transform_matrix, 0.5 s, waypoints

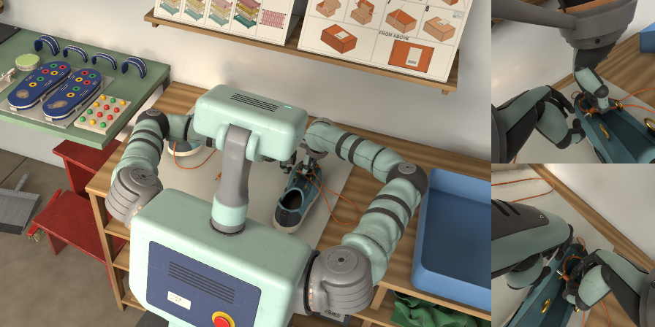R 579 -12 87, -34 11 -93, 94 1 -34, 0, tips 14 31 90, 16 45 92, 5 38 53. L 579 29 95, 10 -34 -93, -100 -3 -9, 5, tips 14 -26 91, 15 -53 92, 6 -36 62. Base. Camera -447 -247 1123, 66 28 -70, 43 -90 5
right matrix: 0.031 0.940 -0.338 0.579 0.994 0.007 0.110 -0.012 0.106 -0.340 -0.934 0.087; gripper: 0.000; thumb: 0.014 0.031 0.090; index: 0.016 0.045 0.092; middle: 0.005 0.038 0.053
left matrix: -0.001 -0.995 0.096 0.579 -0.939 -0.032 -0.344 0.029 0.345 -0.090 -0.934 0.095; gripper: 0.005; thumb: 0.014 -0.026 0.091; index: 0.015 -0.053 0.092; middle: 0.006 -0.036 0.062
base: 0.000 0.000 0.000

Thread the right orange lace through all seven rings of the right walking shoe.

right matrix: 0.034 0.939 -0.344 0.579 0.984 0.029 0.175 -0.004 0.174 -0.344 -0.923 0.086; thumb: 0.015 0.040 0.085; index: 0.018 0.035 0.086
left matrix: -0.002 -0.995 0.098 0.580 -0.938 -0.032 -0.345 0.022 0.347 -0.093 -0.933 0.087; gripper: 0.006; thumb: 0.015 -0.026 0.091; index: 0.015 -0.052 0.092; middle: 0.006 -0.037 0.062
